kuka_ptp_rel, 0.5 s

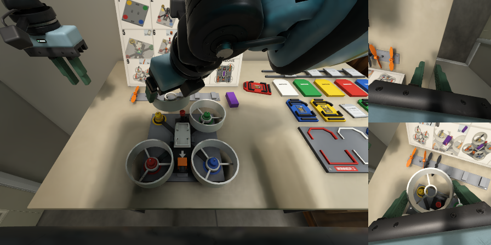R joints 149 21 -92 114 -98 69 65, 494 34 110, 46 33 -82, 56 -83 -2, 99. L joints 150 48 -100 91 107 -98 43, 551 291 101, 0 0 -100, 1 100 0, 24. Torso joints 274. Base. Head 0 52. Camera 229 0 317, 62 0 -79, 0 -100 0

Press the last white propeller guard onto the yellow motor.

R: PTP_REL {A1 -2.66, A2 -7.85, A3 -4.26, A4 -0.08, A5 -7.72, A6 -0.14, A7 11.72}
R: GRIP(88.9)
